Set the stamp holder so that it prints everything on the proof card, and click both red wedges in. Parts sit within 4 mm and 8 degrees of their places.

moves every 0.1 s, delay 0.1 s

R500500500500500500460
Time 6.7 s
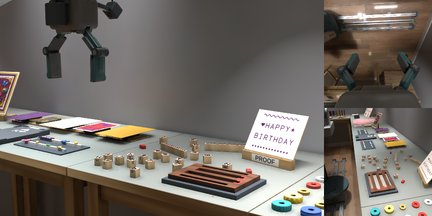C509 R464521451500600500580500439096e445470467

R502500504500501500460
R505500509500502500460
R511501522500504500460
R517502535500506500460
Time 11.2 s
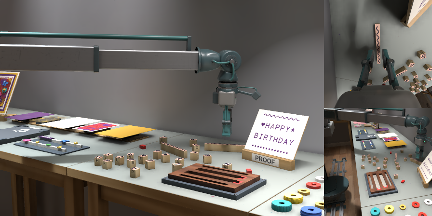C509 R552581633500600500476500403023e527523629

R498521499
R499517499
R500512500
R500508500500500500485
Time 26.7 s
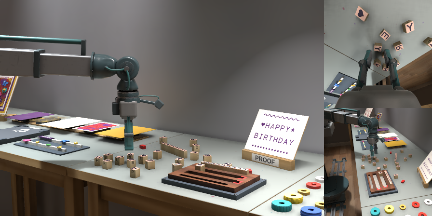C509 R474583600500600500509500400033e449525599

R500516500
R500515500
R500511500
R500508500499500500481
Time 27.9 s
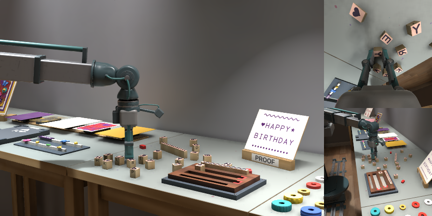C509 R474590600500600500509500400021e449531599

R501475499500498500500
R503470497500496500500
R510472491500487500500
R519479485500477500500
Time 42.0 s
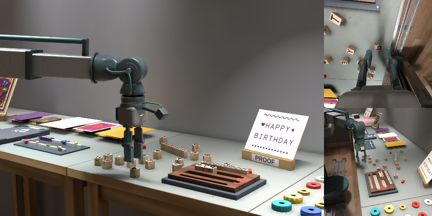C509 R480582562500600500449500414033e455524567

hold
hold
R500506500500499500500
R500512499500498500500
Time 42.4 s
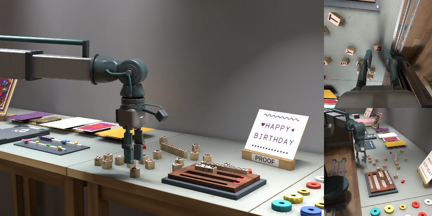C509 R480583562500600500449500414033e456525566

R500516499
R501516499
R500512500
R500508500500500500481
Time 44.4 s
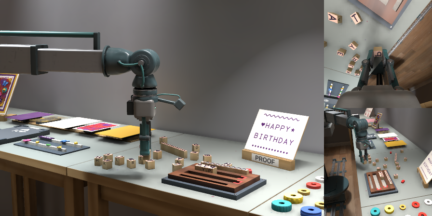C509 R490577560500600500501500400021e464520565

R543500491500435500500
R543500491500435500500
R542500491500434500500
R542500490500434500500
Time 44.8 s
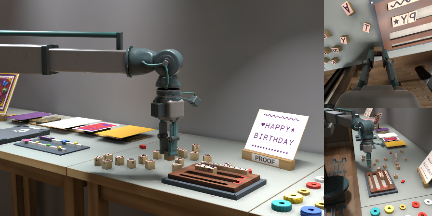C509 R505577557500600500572500430021e479520561

R542500490500434499500
R542500491500435499500
R542500491500435500500
R542500491500435500500
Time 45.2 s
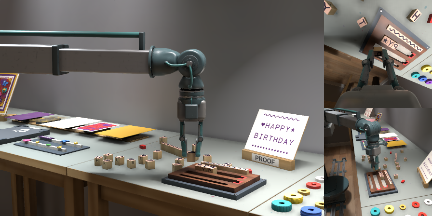C509 R520577553500600500600500503021e494520558

R539501491500440500500
R534502493500447500500
R525506495500460500500
R517509497500473499500
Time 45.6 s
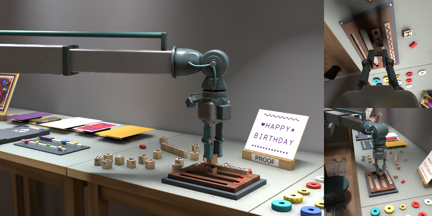C509 R534577550500600500574500567021e508520555

R509512498500486499500
R503511499
R500509500
R500506500
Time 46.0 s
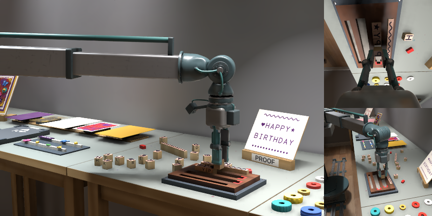C509 R537581550500600500561500579021e512523554

hold
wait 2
R499500500
R498501501
R498503502
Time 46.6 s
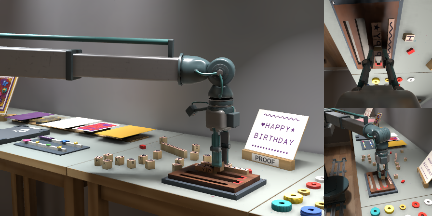C509 R537582550500600500561500579021e512524554

R498505502
R499507501
R500507500
R500507500
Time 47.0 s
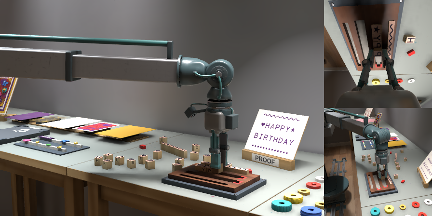C509 R536584550500600500561500579021e511526555

R500507500
R499506501500499501510
R500504500500499501505
R500502500500500500500
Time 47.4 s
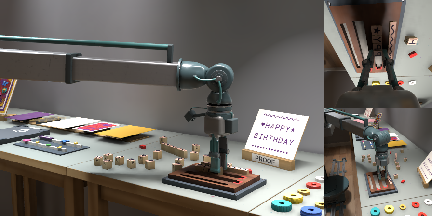C509 R536586550500600500561500579021e511528555

R500501500
hold
hold
hold
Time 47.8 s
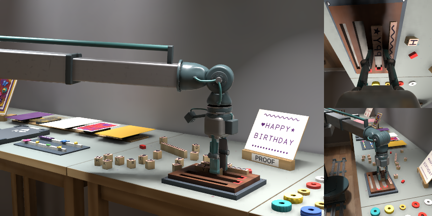C509 R536587550500600500561500579026e511529555

hold
R500493500
R500486500
R499480503500502500500
R498480508500506500500
R496486520500514500500
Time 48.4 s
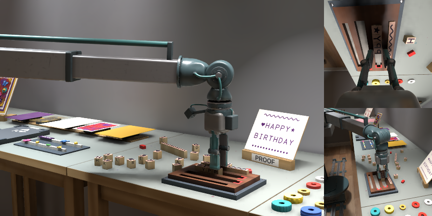C509 R536583551500600500561500579026e511525555

R493494533500522500500
R490499548500532500500
R488500558500540500500
R487500565500545500500
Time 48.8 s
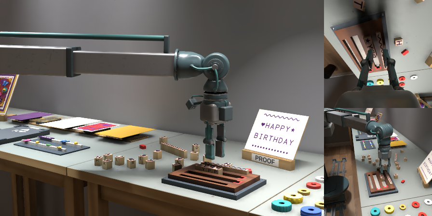C509 R533580563500600500582500557026e508522569

R487500566500547500500
R486500566501547500500
R486500566501546500500
R487501561501543500500
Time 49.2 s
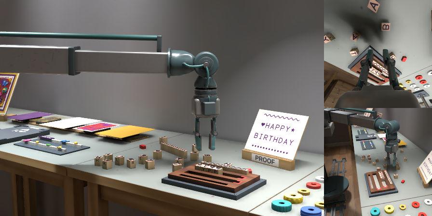C509 R529579584500600500599500511026e504522585

R489502554500538501500
R492504540500529501500
R495507527500519500500
R497508513501510500500
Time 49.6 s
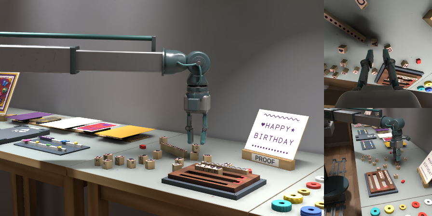C509 R525580603500600500594500465026e500522603

R499508505
R500506501
R500504500500500500500
hold
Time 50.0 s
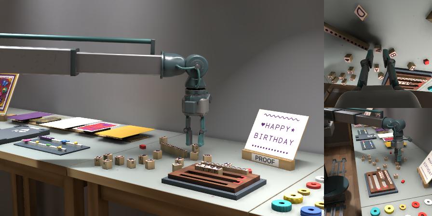C509 R524583607500600500590500457026e499525605

hold
hold
R500505500
R500511499
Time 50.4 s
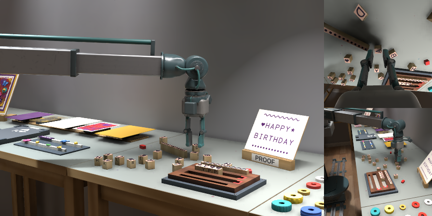C509 R524583607500600500590500457026e499525606

R500516499
R500516500
R500512500
R500508500500500500488
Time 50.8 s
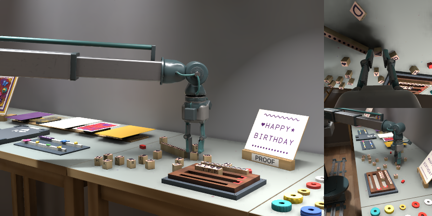C509 R524588607500600500590500457026e499529605

R500504500
hold
hold
hold
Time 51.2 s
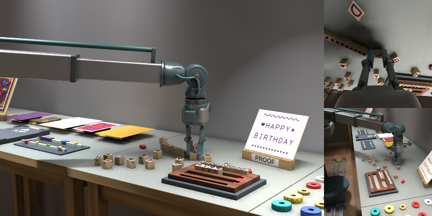C509 R524590607500600500590500457022e499531605

hold
R500499500500500500490
R500493500
R500485500
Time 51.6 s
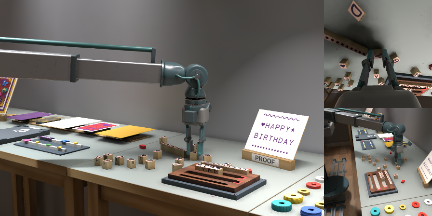C509 R524590607500600500590500457021e499531605

R500475498500501500500
R501471495500504500500
R504472484500514500500
R508478471500525500500
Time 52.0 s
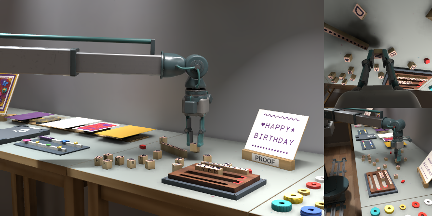C509 R524581606500600500589500454021e499525605

R513488454500539500500
R517495441500550500500
R519499431500558500500
R520500427500562500500
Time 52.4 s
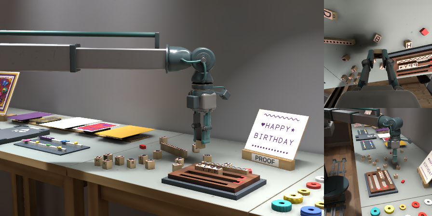C509 R530577586500600500549500413021e505520587

R520500425500564500500
R520500426499563500500
R518501431499559500500
R516502440499552500500
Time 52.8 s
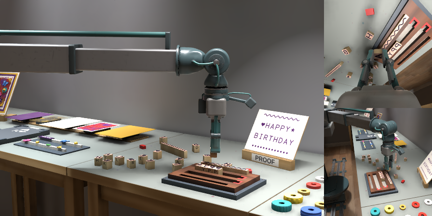C509 R536577563500600500483500401021e511520569

R511506455500539500500
R508509471500526500500
R504512485500514500500
R502511495
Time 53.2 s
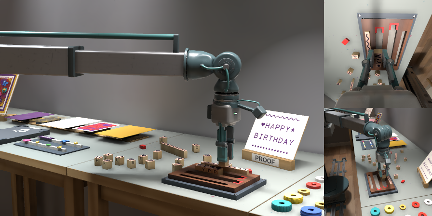C509 R540579548500600500442500419021e516521553

R500509499
R500506500
hold
R500501500
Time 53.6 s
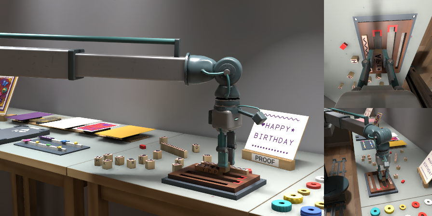C509 R541582547500600500439500421021e516524552

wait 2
R500501500
R499503500
R499505501
R499506501
R500506501
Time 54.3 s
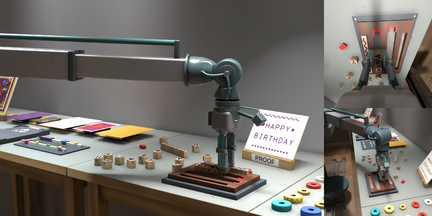C509 R540583547500600500439500421021e516525552

R500507500
R500507500
R500507500
R500505500500500500510
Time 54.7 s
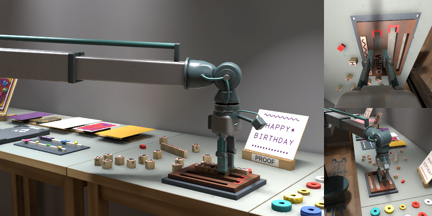C509 R540585547500600500439500421021e516527552

R500503500500500500505
hold
hold
hold
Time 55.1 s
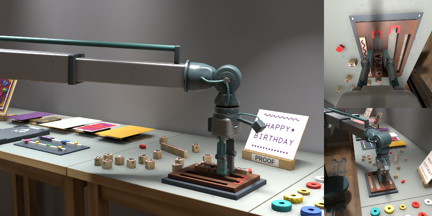C509 R540587547500600500439500421027e516529552

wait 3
R500493500
R500486501
R500480504
R501480510500500500507
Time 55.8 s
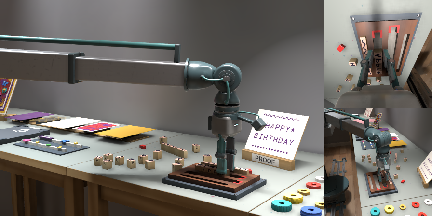C509 R540585547500600500439500421026e516527552

R505486523
R508494536500501500500
R511499548500502500500
R511502552
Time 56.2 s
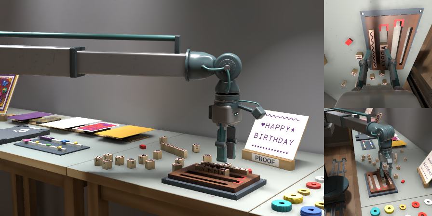C509 R542579554500600500439500421033e517522558

R510504544
R507507530500501500500
R504509515
R501509506
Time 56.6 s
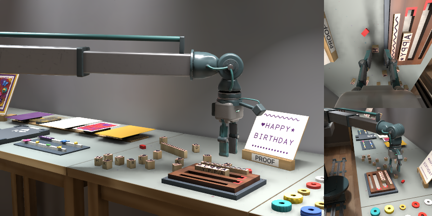C509 R545581570500600500438500422033e520523572

R500506502
R500503501
R500501500
hold
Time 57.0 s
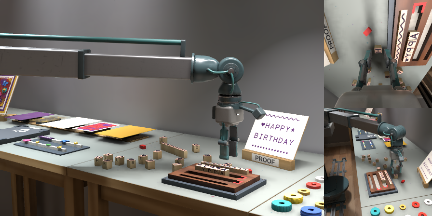C509 R545583571500600500437500422033e520525574

hold
R500506500
R500512500
R500516500
R500515500
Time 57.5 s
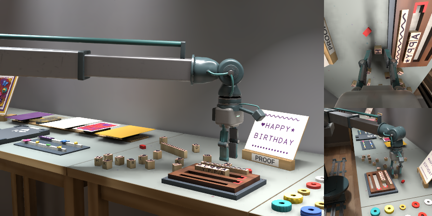C509 R545585571500600500437500422033e520527574

R500512500
R500508500
hold
hold
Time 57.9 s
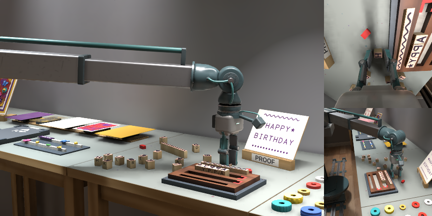C509 R545589571500600500437500422033e521531574

R500501500500500500481
hold
hold
hold
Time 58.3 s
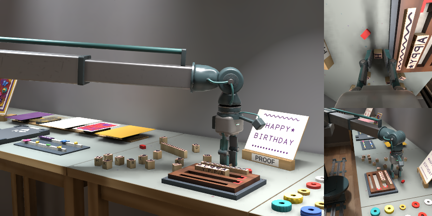C509 R545590571500600500437500422026e521531574

hold
hold
R500498500
R500492500500500500490
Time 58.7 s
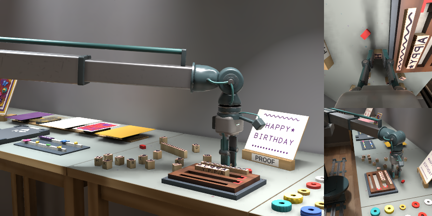C509 R545590571500600500437500422021e521531574

R500485500
R499476499
R499471496
R499471487
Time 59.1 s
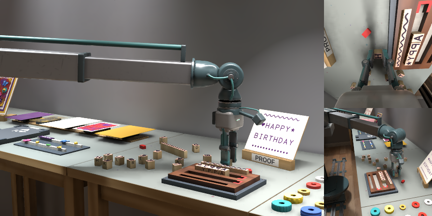C509 R545586571500600500437500422021e520528574

R499478476500499500500
R499488462
R498495452500498500500
R498499449
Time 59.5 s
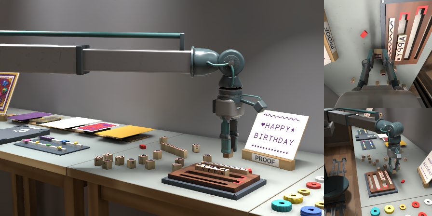C509 R545577564500600500438500422021e520520567

R498502452
R499506464
R499510475
R499512488
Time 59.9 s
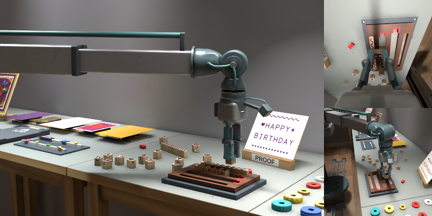C509 R544578547500600500439500421021e520520552

R499511495
R500508499500499500500
R500505500
R500503500
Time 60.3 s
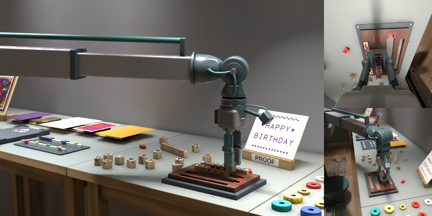C509 R544581544500600500439500421021e520524549

hold
hold
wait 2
R499502501
R498503502
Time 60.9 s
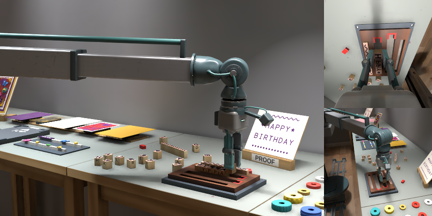C509 R544582544500600500440500420021e520524549

R498505502
R498506501
R499507500
R500507500
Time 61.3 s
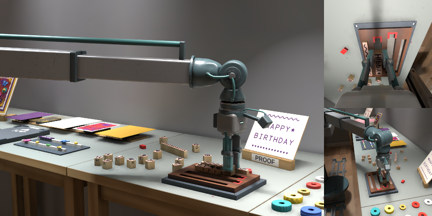C509 R543584545500600500440500420021e519526550

R500507500
R500506500500500500510
R500505500500500500505
hold
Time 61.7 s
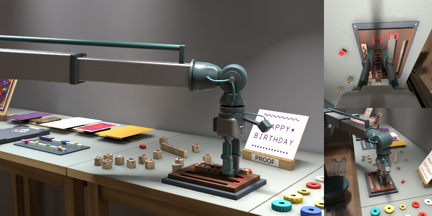C509 R543586545500600500440500420021e519528550

hold
R500500500
hold
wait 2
R500493500
